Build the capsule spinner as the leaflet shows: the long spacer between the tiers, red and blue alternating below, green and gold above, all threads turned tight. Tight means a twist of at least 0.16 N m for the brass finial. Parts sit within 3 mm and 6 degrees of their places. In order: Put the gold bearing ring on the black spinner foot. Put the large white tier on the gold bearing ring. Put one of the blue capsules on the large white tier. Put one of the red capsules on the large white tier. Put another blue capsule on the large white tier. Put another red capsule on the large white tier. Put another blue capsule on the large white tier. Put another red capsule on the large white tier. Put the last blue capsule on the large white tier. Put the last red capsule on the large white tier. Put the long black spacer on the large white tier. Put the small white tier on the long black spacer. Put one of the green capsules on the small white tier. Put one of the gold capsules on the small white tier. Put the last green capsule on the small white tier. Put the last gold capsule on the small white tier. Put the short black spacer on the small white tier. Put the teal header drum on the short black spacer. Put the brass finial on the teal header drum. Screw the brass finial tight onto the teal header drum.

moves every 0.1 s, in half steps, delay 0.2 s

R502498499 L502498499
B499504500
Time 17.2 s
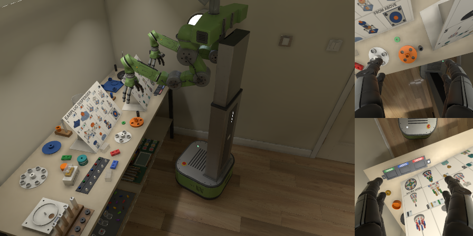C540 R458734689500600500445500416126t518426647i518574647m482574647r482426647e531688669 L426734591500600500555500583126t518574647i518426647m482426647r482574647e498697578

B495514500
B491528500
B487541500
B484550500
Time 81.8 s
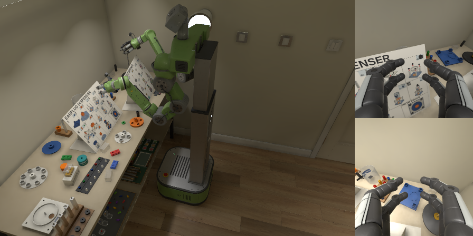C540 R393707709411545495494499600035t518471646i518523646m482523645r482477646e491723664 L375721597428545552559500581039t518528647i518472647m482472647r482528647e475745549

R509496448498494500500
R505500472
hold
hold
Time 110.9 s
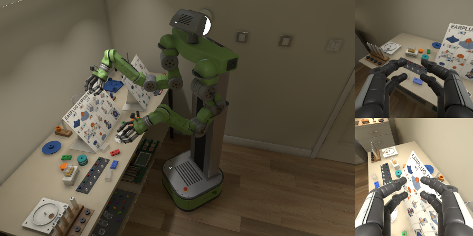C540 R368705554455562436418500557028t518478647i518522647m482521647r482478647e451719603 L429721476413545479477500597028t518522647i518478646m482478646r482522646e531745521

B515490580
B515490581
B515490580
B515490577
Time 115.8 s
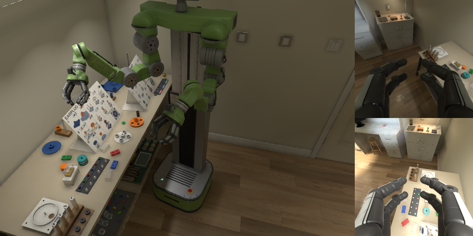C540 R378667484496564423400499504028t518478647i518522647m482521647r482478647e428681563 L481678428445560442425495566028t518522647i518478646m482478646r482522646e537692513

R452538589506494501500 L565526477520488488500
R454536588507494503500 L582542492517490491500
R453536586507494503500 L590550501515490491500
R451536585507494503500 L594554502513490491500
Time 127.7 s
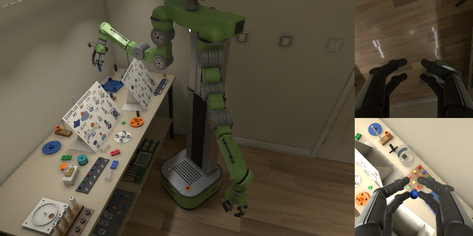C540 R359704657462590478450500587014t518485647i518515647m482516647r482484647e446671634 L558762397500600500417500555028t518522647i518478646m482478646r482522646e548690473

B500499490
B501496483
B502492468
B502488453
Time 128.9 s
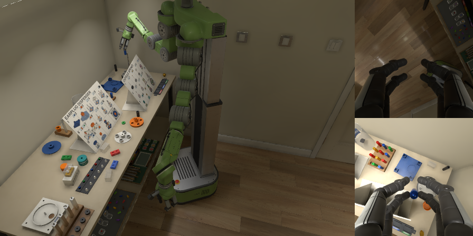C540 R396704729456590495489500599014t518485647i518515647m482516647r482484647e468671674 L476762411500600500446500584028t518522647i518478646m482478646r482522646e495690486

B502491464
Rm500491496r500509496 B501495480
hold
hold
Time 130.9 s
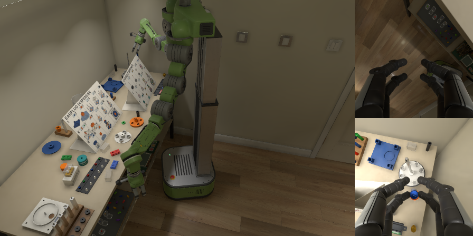C540 R408731749457590500503501600015t518485647i518515647m482516647r482485647e473683683 L450762423500600500457500590028t518522647i518478646m482478646r482522646e482690493

R480598503
R484578502m500490496
R491554501
R496528500
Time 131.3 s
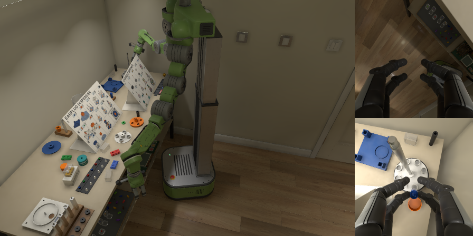C540 R403752749457590500503501600015t518485647i518515647m482515647r482484647e471689684 L450762423500600500457500590028t518522647i518478646m482478646r482522646e482690493

R500512500m500490496
hold
hold
hold
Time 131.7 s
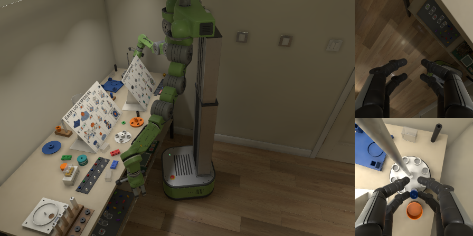C540 R402757749456590501504500600015t518485647i518515647m482515647r482484647e470690684 L450762423500600500457500590028t518522647i518478646m482478646r482522646e482690493

hold
Rm500490495
Rr500511496 L504498501
hold
L502498501
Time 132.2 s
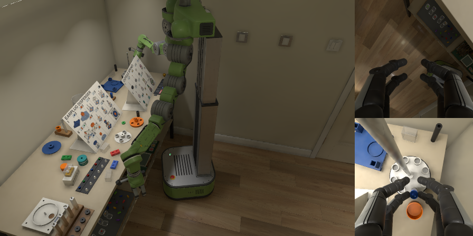C540 R402757749456590501504500600015t518485647i518515647m482515646r482484647e470690684 L450762423500600500457500590028t518522647i518478646m482478646r482522646e482690493

R501500503
Rm500490497
hold
hold
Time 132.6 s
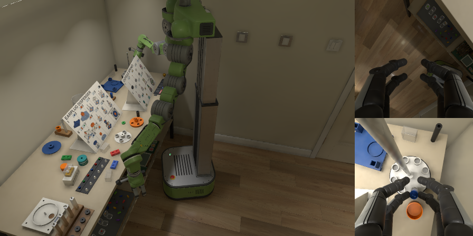C540 R402757750456590501504500600015t518485647i518515647m482515646r482484647e470690685 L450762423500600500457500590028t518522647i518478646m482478646r482522646e482690493

R504498500501496503500
R504498500500492504500 L504500501
R504498500500484506500
R503498499500478506500
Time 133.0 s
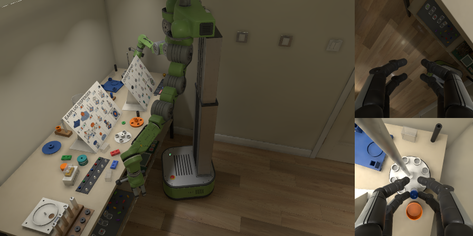C540 R402757750455589501502500600015t518485647i518515647m482515646r482484647e471690684 L450762423500600500457500590028t518522647i518478646m482478646r482522646e482690493

R503498497499474508500m500490497 L502500501
R503498499499474508500r500511495
R504498500499480508500
R504498500500488506500
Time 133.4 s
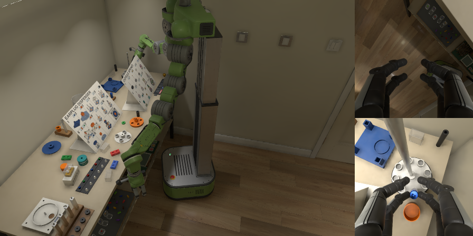C540 R402757749451587493486500599015t518485647i518515647m482515646r482484647e471689688 L451762424500600500457500590028t518522647i518478646m482478646r482522646e482690493

R503498497r500511496
R503496499500498500500
hold
Rm500489496
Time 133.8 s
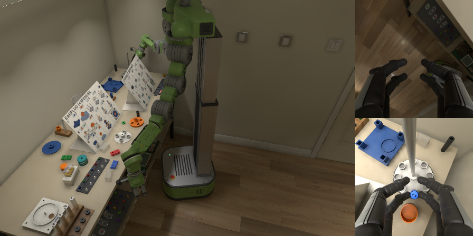C540 R403757748449586489479500598015t518485647i518515647m482516647r482485646e471689689 L451762424500600500457500590028t518522647i518478646m482478646r482522646e482690493

hold
hold
R503502499
R503506499498500499500m500488496
R501512498r500510497
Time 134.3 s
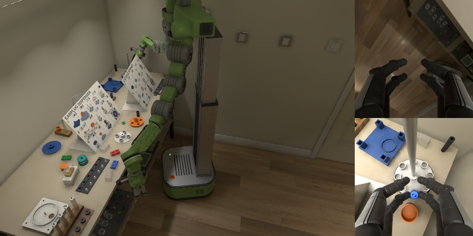C540 R403757748450586489478500598015t518485647i518515647m482516647r482485646e471689689 L450762424500600500457500590028t518522647i518478646m482478646r482522646e482690493

R500514500t500503500i500497500m500493498r500505499
R502520501499500502500t500506500i500495500m500498500r500501500
R502520501i500495500m500499500r500501500
R502518501t500506500i500494500m500499500r500500499
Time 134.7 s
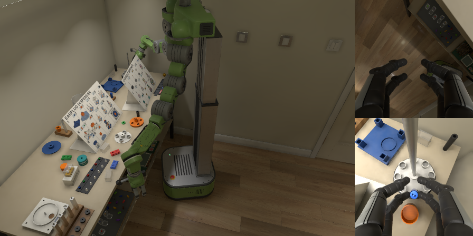C540 R402760748450586488478501598010t518487647i518513647m482516647r482484647e470690690 L450762424500600500457500590028t518522647i518478646m482478646r482522646e482690493

R502516501t500506500i500494500r500501500
R499510508500506500500t500505500i500494500
R495502519500512500500t500502499i500497499m500495499r500503499
R490500526500516500500t500505497i500492496m500489496r500510497
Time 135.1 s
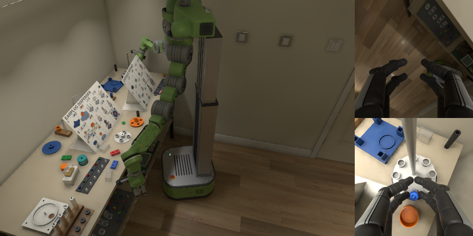C540 R402763749449585489480501598000t518494647i518508647m482516647r482483647e470690691 L451762424500600500457500590028t518522647i518478646m482478646r482522646e482690493

R486498529500518500500t500502498i500496497m500493498r500506498
R489500523500516500500r500506498
R492498516502510501500
Rt500498499i500501499m500497498r500503498
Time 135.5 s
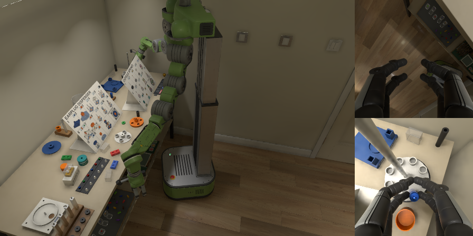C540 R400763754448585494491501600000t518494646i518507646m482515647r482483647e468689694 L450762424500600500457500590028t518522647i518478646m482478646r482522646e482690493

R499498502500502500500t500490500i500509500m500503499r500499499
R502498501t500485501i500514501m500506500r500496500
Rt500487501i500514501m500507500r500495500
hold
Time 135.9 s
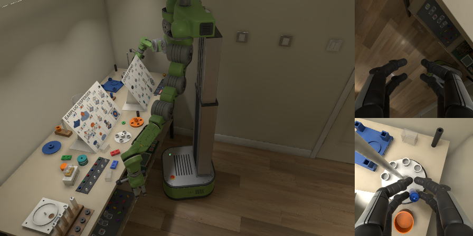C540 R399763755449586495493501600011t518485646i518513646m482517646r482482646e468688694 L451762424500600500457500590028t518522647i518478646m482478646r482522646e482690493

Ri500504500r500498500
Rm500501500
hold
hold
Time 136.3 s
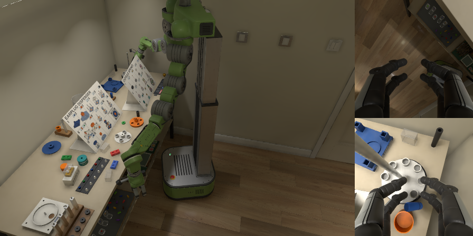C540 R399763755448586495493501600027t518478647i518522647m482522647r482478646e468688694 L450762424500600500457500590028t518522647i518478646m482478646r482522646e482690493

hold
hold
hold
hold
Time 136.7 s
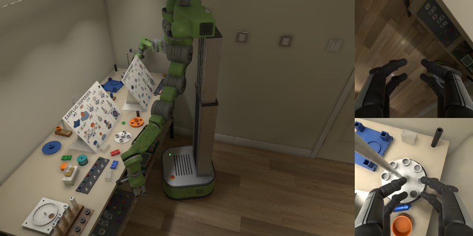C540 R399763755448586495493501600027t518478647i518522647m482522647r482478646e468688694 L451762424500600500457500590028t518522647i518478646m482478646r482522646e482690493

hold
hold
R504492500
R511482500
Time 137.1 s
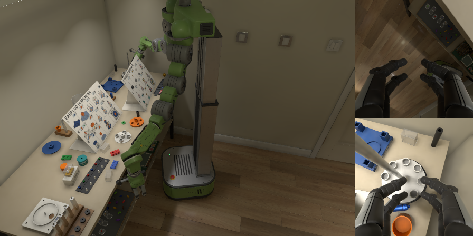C540 R399763755448586495493501600027t518478647i518522647m482522647r482478646e468688694 L451762424500600500457500590028t518522647i518478646m482478646r482522646e482690493

R521466502
R530454499499500502500
R534454496501500509500
R534464490500498517500t500497500i500503500m500502500r500497500
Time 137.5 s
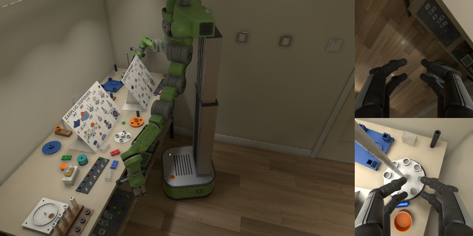C540 R402757755448585496493501600027t518478647i518522647m482522647r482478646e471688692 L450762424500600500457500590028t518522647i518478646m482478646r482522646e482690493

R530482479496496526500t500492500i500508500m500508500r500492500
R527494474495496535500t500486500i500514500m500513500r500487500
R526504472495496539500t500483500i500517500m500517500r500483500e540538469
R524504473497498540500t500484500i500517500m500517500r500483500e536540469 Le500502500
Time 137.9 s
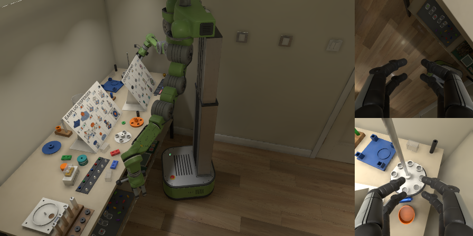C540 R408752752435575494492501600041t518471647i518528647m482528647r482472647e478692686 L451762423500600500457500590028t518522647i518478646m482478646r482522646e482690493

R524504473497498540500
R523504475498498538500
R519504479497496529500
R514502486498498521500
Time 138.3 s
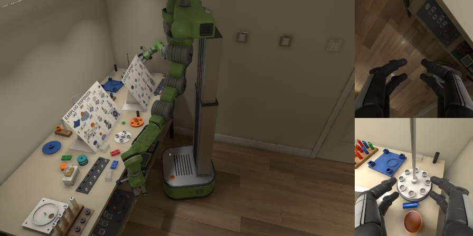C540 R412752746417555492490500600073t518455647i518544647m482544647r482456647e485699680 L451763424500600500457500590028t518522647i518478646m482478646r482522646e482690493

hold
hold
R502500501499500502500
hold
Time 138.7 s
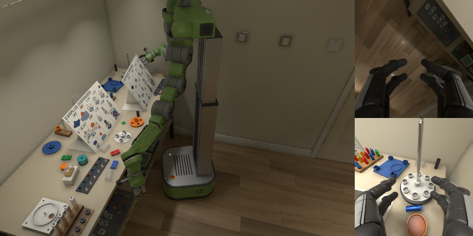C540 R414752744412547491489499599074t518455647i518545647m482545647r482455647e487701679 L451762424500600500457500590028t518522647i518478646m482478646r482522646e482690493

hold
R502502501 L502500501
R502510501 L502508501
R502526501e499522502 L502524501e499522502
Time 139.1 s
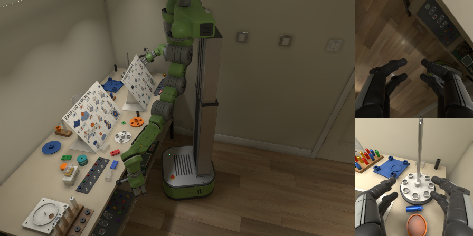C540 R414752744412547491489499599074t518455647i518545647m482545647r482455647e487701679 L450763424500600500457500590028t518522647i518478646m482478646r482522646e482690493

R502540501e499542502 L501540503e499542502
R502552501e500554500 L501552503e499554502
R500554500e499550502 L500552500498500499500e498550499
R502552501e499548502 L502552501e498548499
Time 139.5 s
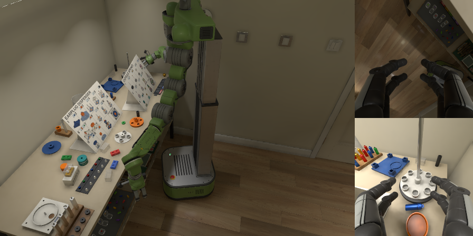C540 R414760744412547491489500599074t518455647i518545647m482545647r482455647e487708679 L450770424500600500457500590028t518522647i518478646m482478646r482522646e482697493

R502540501e500546500 L502540501e500546500
R502522501e501536498 L502522501e502536501
hold
hold
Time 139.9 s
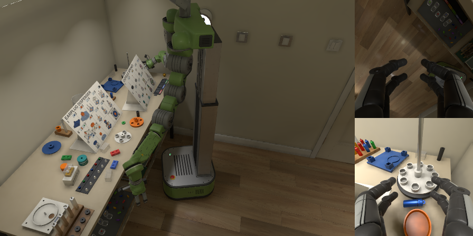C540 R413769744412547491489500599074t518455647i518545647m482545647r482455647e487717679 L450779424500600500457501590028t518522647i518478646m482478646r482522646e482706494

hold
L502500501
hold
R502502501
R504508501
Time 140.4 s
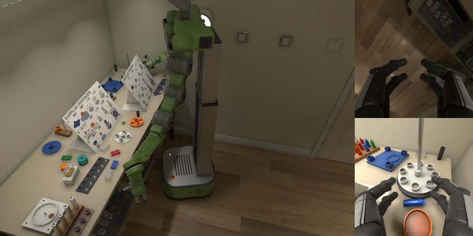C540 R413769744412547491489500599074t518455647i518545647m482545647r482455647e487717679 L450779424500600499457501590028t518522647i518478646m482478646r482522646e482706493

R504518501500498500500
R504528501
R504534501498498499500
R504532501
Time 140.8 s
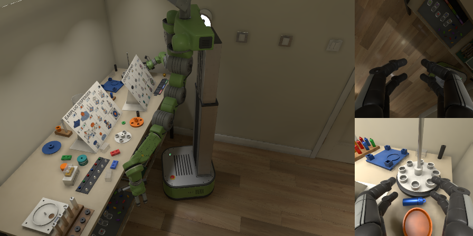C540 R414772744412547490488500599074t518455647i518545647m482545647r482455647e486717680 L450779424500600500457501590028t518522647i518478646m482478646r482522646e482706493

R502526501500498500500
R502522501
R502516501
R502512501
